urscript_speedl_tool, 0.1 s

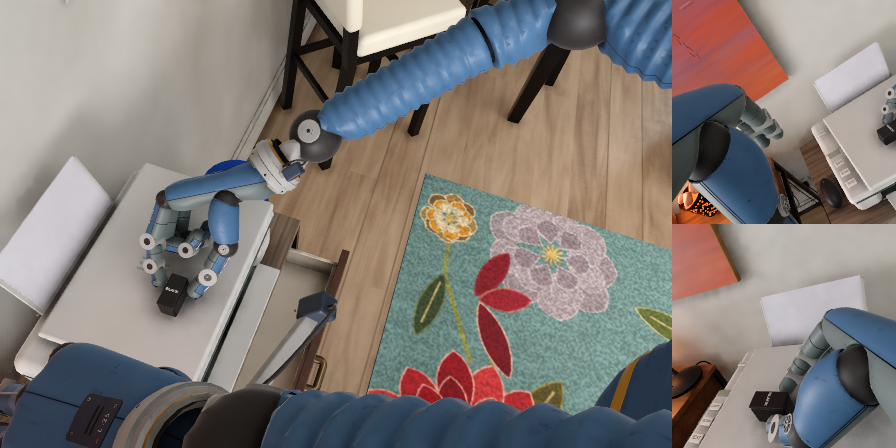R -162 803 358, -22 64 -73, -96 0 28, 16, tips 27 46 197, 28 106 199, 11 70 117, -18 65 104. L -136 589 98, 0 100 0, 96 0 -29, 154, tips 26 17 196, 37 -167 198, 7 -168 200, -22 -169 194. Camera 1701, 10 86 51, 99 -11 0

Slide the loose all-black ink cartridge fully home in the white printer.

speedl(in_tool([0.001, 0.000, 0.001, 0.00, 0.00, 0.00]), a=5) # right
rq_move(213) # right
set_thumb([0.000, 0.000, 0.000]) # right
set_index([0.000, 0.000, 0.000]) # right
set_middle([0.000, 0.000, 0.000]) # right
set_ring([0.000, 0.000, 0.000]) # right
speedl(in_tool([-0.001, 0.000, 0.000, 0.00, 0.00, 0.00]), a=5) # left
rq_move(0) # left
set_thumb([0.000, 0.000, 0.000]) # left
set_index([0.000, 0.000, 0.000]) # left
set_middle([0.000, 0.000, 0.000]) # left
set_ring([0.000, 0.000, 0.000]) # left
